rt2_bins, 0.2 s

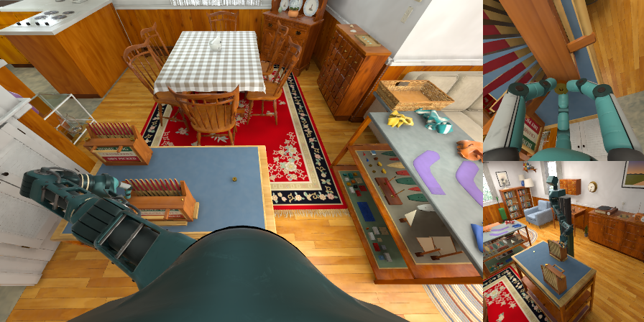R 370 479 1065, 7 0 -100, -58 81 -3, 19, tips 0 -22 152, 13 7 151, -14 8 151. Base. Camera 103 3 1692, 59 1 -81, 1 -100 0

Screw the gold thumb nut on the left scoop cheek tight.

0 128 128 128 128 128 128 221 128 126 129 130 129 129 126 129 129 128 128 128
